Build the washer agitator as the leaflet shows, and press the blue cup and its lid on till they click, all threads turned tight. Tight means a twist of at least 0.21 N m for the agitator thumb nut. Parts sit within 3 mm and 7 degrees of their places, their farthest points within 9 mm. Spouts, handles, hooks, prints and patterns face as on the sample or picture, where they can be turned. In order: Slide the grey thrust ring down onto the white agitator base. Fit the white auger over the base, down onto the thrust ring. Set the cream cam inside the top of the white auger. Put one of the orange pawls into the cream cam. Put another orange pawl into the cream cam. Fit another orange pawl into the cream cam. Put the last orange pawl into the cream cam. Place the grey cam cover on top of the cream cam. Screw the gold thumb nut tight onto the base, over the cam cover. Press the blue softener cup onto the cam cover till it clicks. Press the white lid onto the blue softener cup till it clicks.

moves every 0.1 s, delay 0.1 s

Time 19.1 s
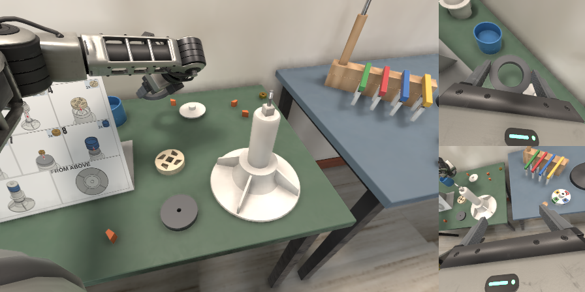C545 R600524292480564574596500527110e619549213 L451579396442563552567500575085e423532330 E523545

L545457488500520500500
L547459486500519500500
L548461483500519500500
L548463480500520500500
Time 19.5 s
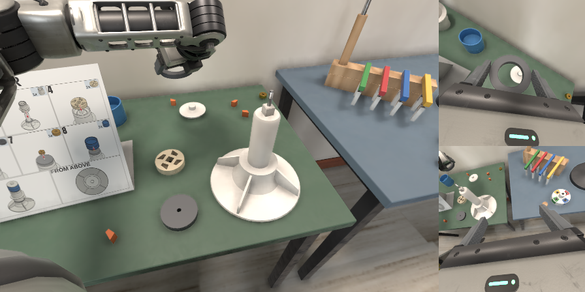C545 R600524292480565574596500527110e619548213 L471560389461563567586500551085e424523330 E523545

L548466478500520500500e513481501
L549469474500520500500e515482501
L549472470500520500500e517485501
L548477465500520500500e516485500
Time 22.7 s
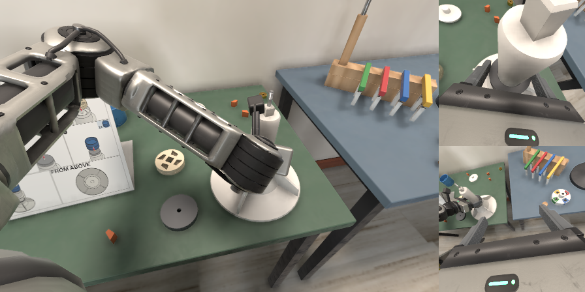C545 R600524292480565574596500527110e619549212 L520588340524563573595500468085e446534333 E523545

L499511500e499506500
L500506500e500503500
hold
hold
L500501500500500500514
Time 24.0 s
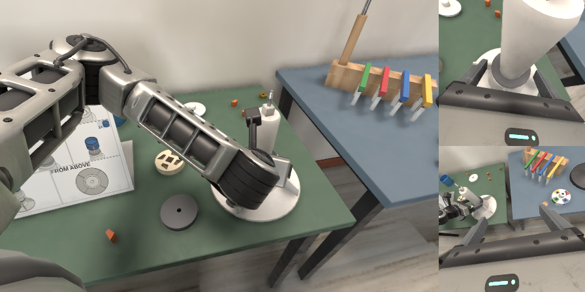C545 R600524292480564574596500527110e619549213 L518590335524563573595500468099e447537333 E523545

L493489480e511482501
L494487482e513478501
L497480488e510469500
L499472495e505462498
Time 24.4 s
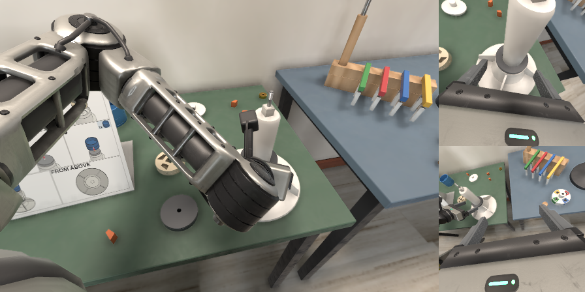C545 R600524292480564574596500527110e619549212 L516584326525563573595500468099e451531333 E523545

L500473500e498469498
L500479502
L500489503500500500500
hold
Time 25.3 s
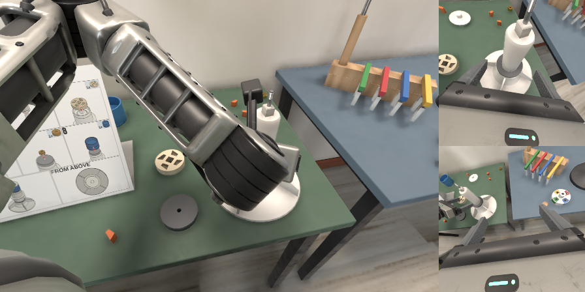C545 R600524292480565574596500527110e619549212 L516573327525563573595500468099e451518332 E523545

R500479500e500481502 L500480500e500481500
R500475500e500477502 L500476500e499478500
R500475500e501475502 L500475500e499476500
R500479500e500479500 L500478500e499479500
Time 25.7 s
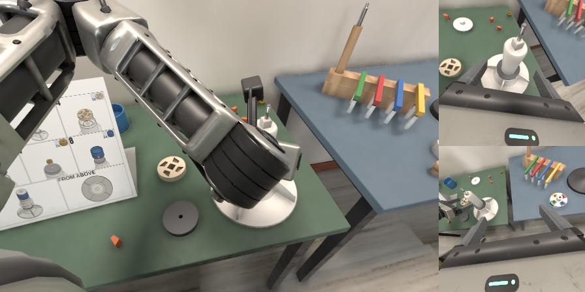C545 R600523292480564574596500527110e619549214 L516572327525563573595500468099e450518332 E523545

R500483500e499482498 L500482500e500481500
R500488500e499486496 L500488500e502485501
hold
R500500500
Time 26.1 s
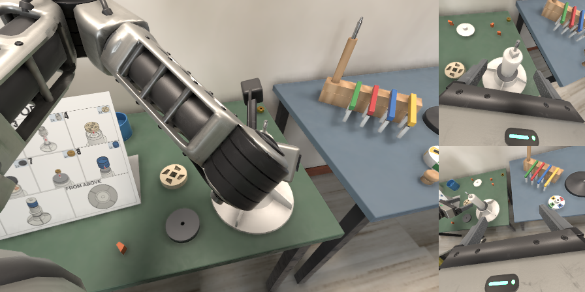C545 R600524292480565574596500527110e619549213 L516574327525563573595500468099e451518332 E523545

hold
hold
hold
L491495505499498500500
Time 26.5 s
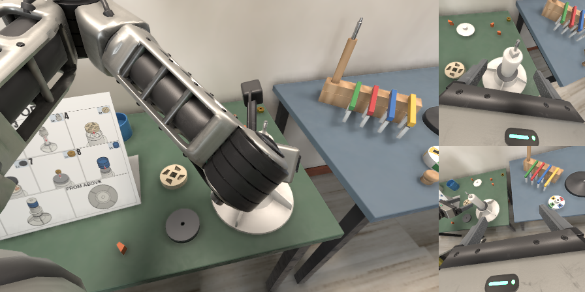C545 R600524292480565574596500527110e619549213 L516574326525563573595500468099e451518332 E523545

L481489510499496500500
L471484515498495501500
L464480519498493501500
L456477522497492501500e442489487
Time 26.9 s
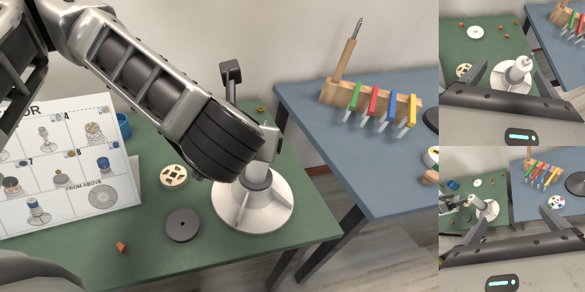C545 R600524292480564574596500527110e619549213 L506568332519565573597500474099e441515332 E523545

L452476524497491501503e438490481
L450477525497490500500e439496475
L449480525497490500500e442502471
L447482525497490501500
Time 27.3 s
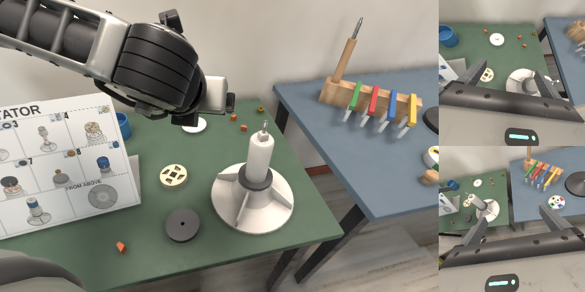C545 R600524292480564574596500527110e619549213 L485558343509569572599500488102e414512324 E523545

L446484524497490501500
L446487524497490500500
L445489524497490500500
L444493523497490500500
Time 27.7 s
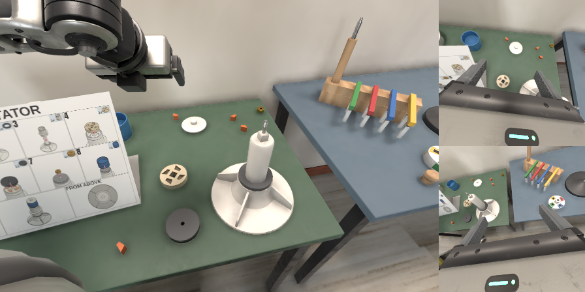C545 R600524292480564574596500527110e619549213 L461552354498572569600500503102e393518310 E523545

L444495523497491500503
L444499522497491500500
L444502522497490500500
L444504521497490500500
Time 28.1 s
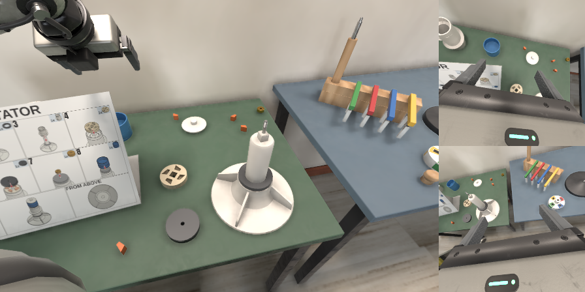C545 R600524292480564574596500527110e619549213 L436550364489576564599500517105e381526297 E523545

L444507520497490500500
L444510520497490499500
L444512520497490499500
L445514519498491500500
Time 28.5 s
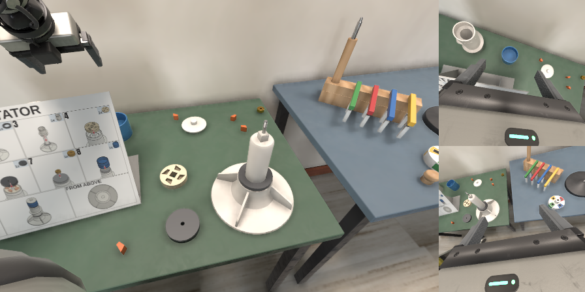C545 R600524292480564574596500527110e619549213 L411554373481579558595500532105e377530289 E523545

L446517518498491500503e499505495
L446520517497490499500e501503500
L447522517497490498500e503500504
L449523517498491499500
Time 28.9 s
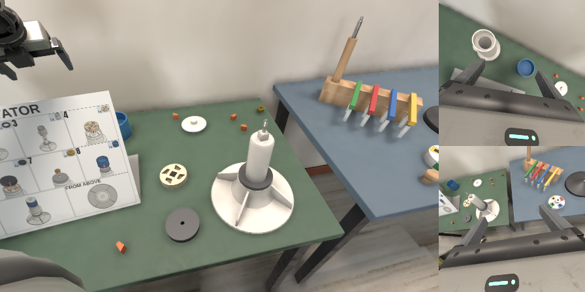C545 R600524292480564574596500527110e619549213 L387562381474582551589500545108e377532287 E523545

L450526517498491499500
L452530516498490499500
L455532515498490499500
L462533513498492498500
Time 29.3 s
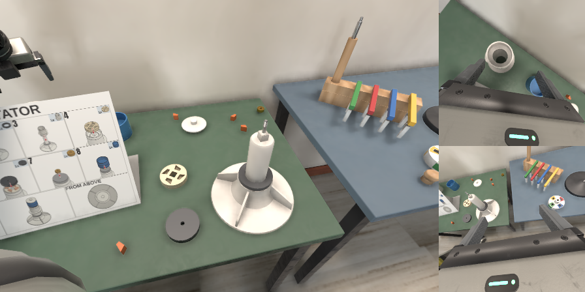C545 R600524292480564574596500527110e619549213 L364574389469585543582500558108e379530292 E523545

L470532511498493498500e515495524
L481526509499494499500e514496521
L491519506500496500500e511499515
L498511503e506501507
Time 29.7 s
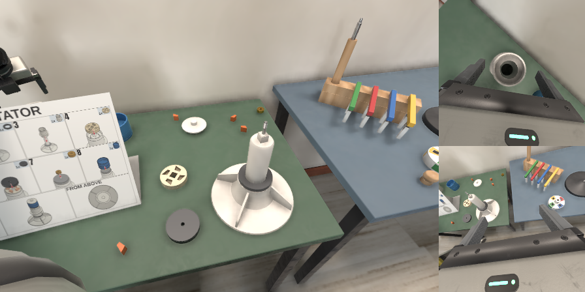C545 R600525292480565574596500527110e619549213 L352588393467587538576500566108e385529301 E523545

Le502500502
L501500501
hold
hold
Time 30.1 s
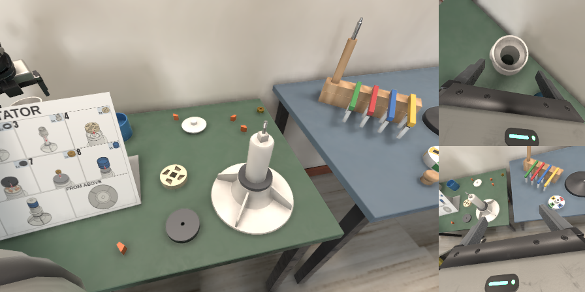C545 R600524292480564574596500527110e619549213 L352589393467586538575500566108e386529303 E523545

L500500500
L500499500
L500495500
L500490500
L500488500
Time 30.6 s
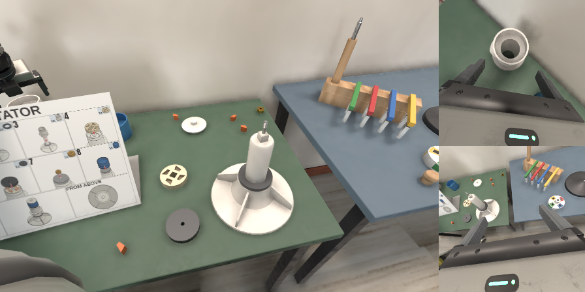C545 R600524292480565574596500527110e619549213 L352588393467586538575500566108e386529303 E523545

L500490500
L500495500
hold
hold
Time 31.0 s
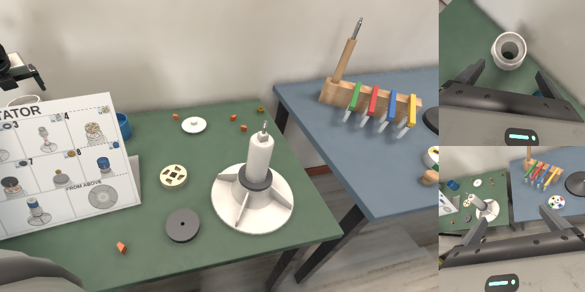C545 R600524292480564574596500527110e619549213 L352584393467587538575500566108e385528303 E523545

L500499500
R500495500e500495501 L500494500e500494500
R500486500e500487501 L500487500e500486500
R500479500e500480500 L501480500e500480501
R500477500e500477500 L500476500e500477500
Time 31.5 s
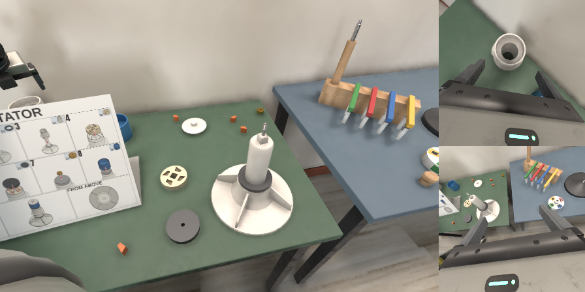C545 R600524292480564574596500527110e619549213 L352584393467587538575500566108e385528302 E523545

R500477500e500477500 L500476500e500477500
R500480500e500479499 L500481500e501478501
R500488500e500486498 L500488500e501485501
R500496500e500495498
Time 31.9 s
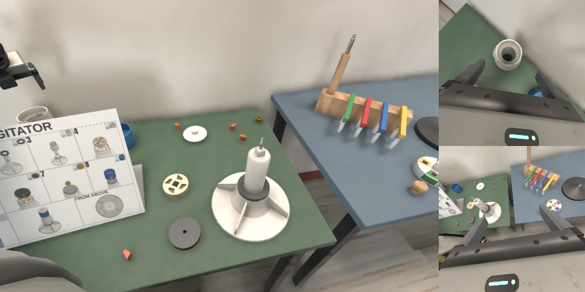C545 R600524292480564574596500527110e619549213 L352584393467587538575500566108e385528303 E523545

Re500500500
hold
hold
hold
B499500498
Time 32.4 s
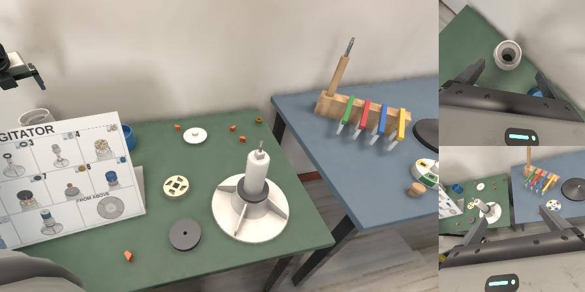C545 R600524292480564574596500527110e619549213 L352584393467587538575500566108e385527303 E523545

B495500492
B488500481
B480501470
L501499500 B473501459
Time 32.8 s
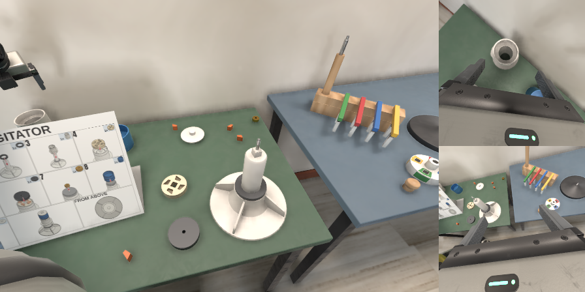C545 R600524292480565574596500527110e619549212 L352584393467587538575500566108e385527302 E523545

R500499498 L501500500 B467501450
B462502442
L501499500 B458503435
R500500499 B454503430
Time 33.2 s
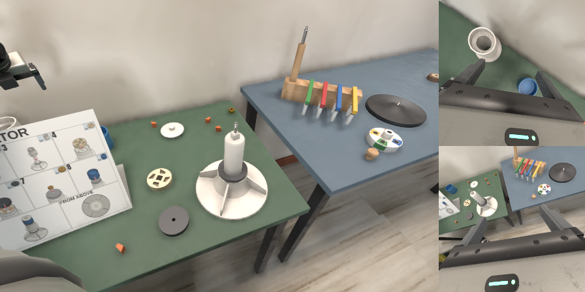C545 R600524292480565574596500527110e619549212 L352584393467587538575500566108e385527303 E523545

B452503426
B451503424
L500500500 B451504423
B451504424
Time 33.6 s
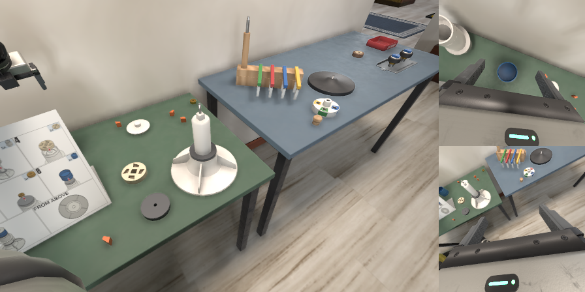C545 R600524292480564574596500527110e619549212 L353584394467587538575500566108e385527303 E523545

B453503427
B456503432
B460502439
B465502446
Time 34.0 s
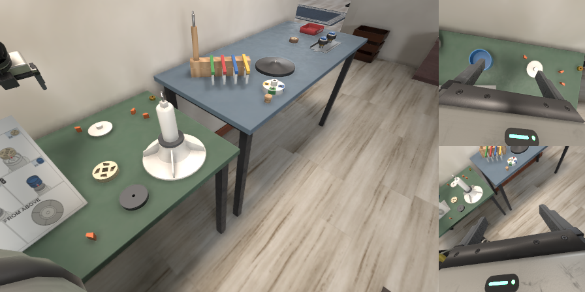C545 R600524292480564574596500527110e619549213 L353584394467586538575500566108e385527303 E523545

R499500501 B471501454
L499500500 B477501464
B484501475
L499501500 B491500486
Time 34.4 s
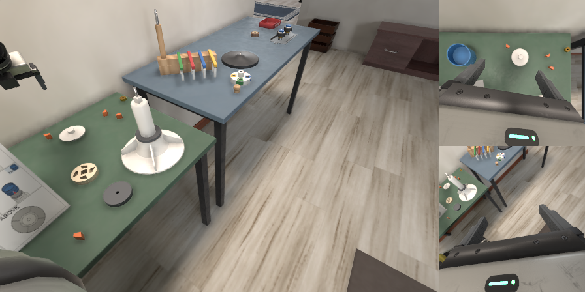C545 R600524292480564574596500527110e619549213 L353584394467586538575500566108e385527303 E523545

R499500502 L499501500 B497500497
B500500508
R500500501 B501500519
B500500530
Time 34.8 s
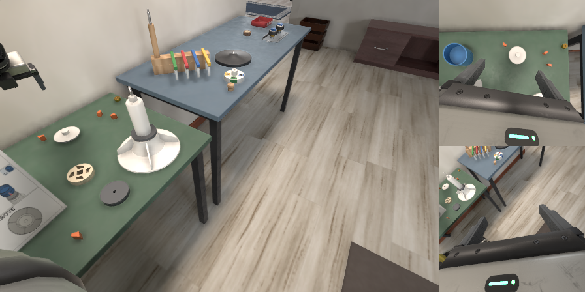C545 R600524292480564574596500527110e619549213 L352584393467586538575500566108e385527303 E523545

R500500501 L499500499 B500500540
R499500501 L498500499 B500500549
B499500557
L499500499 B499500565
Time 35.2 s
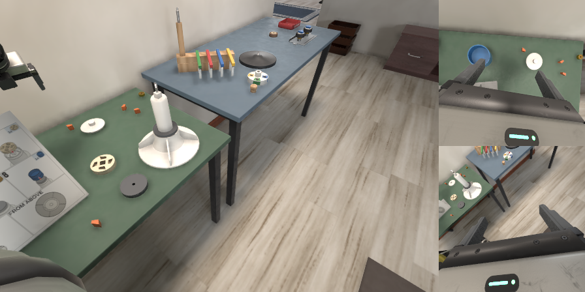C545 R600524293480564574596500527110e619549213 L352584393467587538575500566108e385527302 E523545

B500500570
B500500574
R500500501 B500500576
B500500577
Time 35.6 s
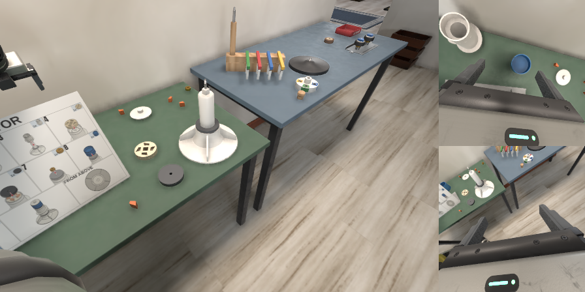C545 R600524293480565574596500527110e619549213 L352584393467587538575500566108e385527302 E523545

B500500576
R500500500 B500500574
B500500570
B500500564
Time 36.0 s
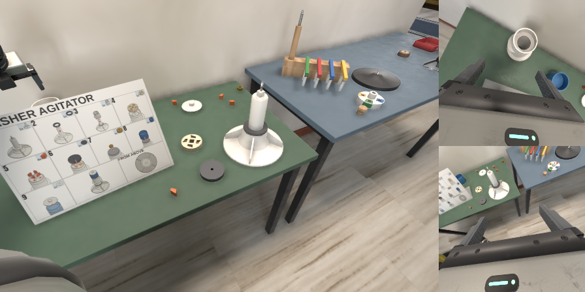C545 R600524293480565574596500527110e619549213 L352584393467587538575500566108e385527302 E523545

B500500557
B500500548
R501500499 B500500539
L501500501 B500500529
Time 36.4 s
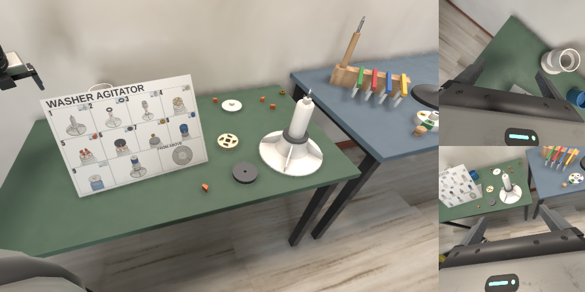C545 R600524293480565574596500527110e619549213 L352584393467587538575500566108e385527302 E523545

B500500519
L501500501 B501500508
R501500499 L502500501 B507500501
B519500499
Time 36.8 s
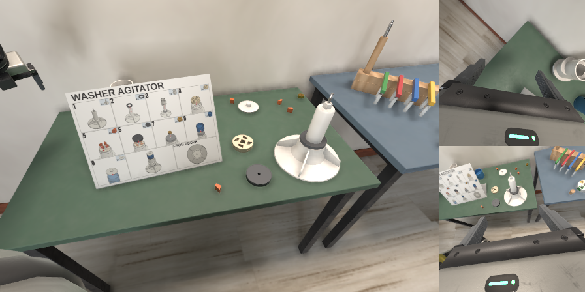C545 R600524293480565574596500527110e619549213 L352584393467587538575500566108e385527302 E523545

B534500500
B547500500
B555500500
B557500500
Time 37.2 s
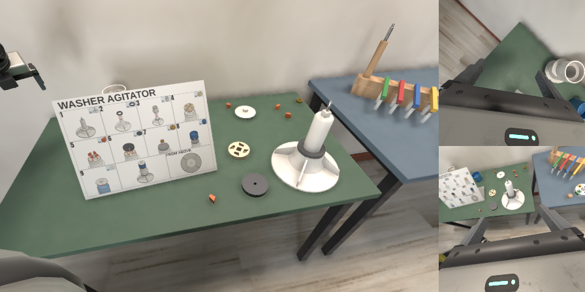C545 R600524292480564574596500527110e619549213 L352584393467586538575500566108e385527303 E523545

B555500500
B550500500
B540500500
B527500500
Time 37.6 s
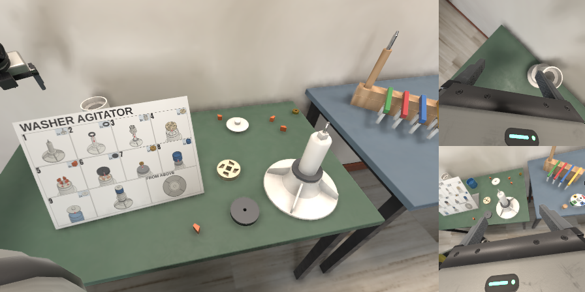C545 R600524292480565574596500527110e619549213 L352584393467587538575500566108e385527302 E523545

B512500500
hold
R499499498
hold
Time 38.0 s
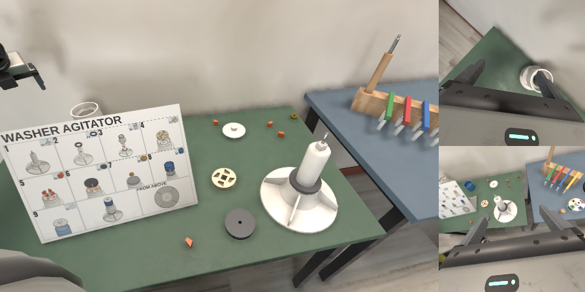C545 R600524292480565574596500527110e619549213 L352584393467587537575500566108e385527302 E523545

hold
hold
hold
L507503505501502501500
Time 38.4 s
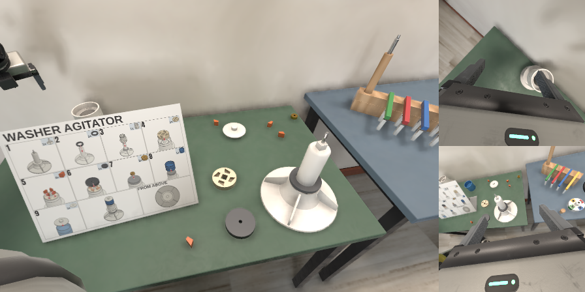C545 R600524292480564574596500527110e619549213 L352584393467587538575500566108e385527303 E523545

L516507511502504502500
L524511517504506503500
L530515521505508504500
L535520524506510504500
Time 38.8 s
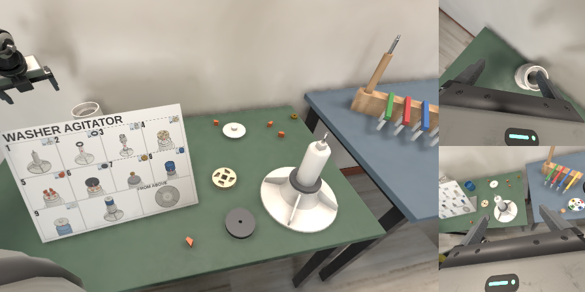C545 R600524292480565574596500527110e619549213 L360587399467583544580500560108e386528304 E523545

L538524525506511504500
L534525522506510504500
L528522518506508503500
L519518513504506502500
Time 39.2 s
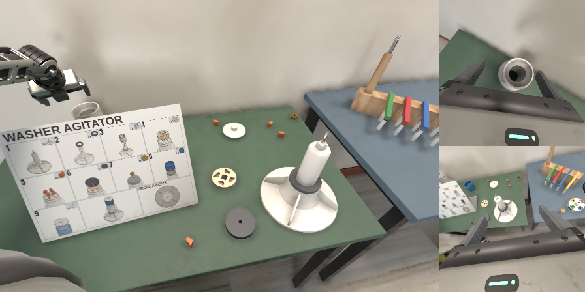C545 R600524292480565574596500527110e619549213 L376598409469577556588500548108e391530310 E523545

L511514508503504501500
L505507504
L501502501500501500500
hold
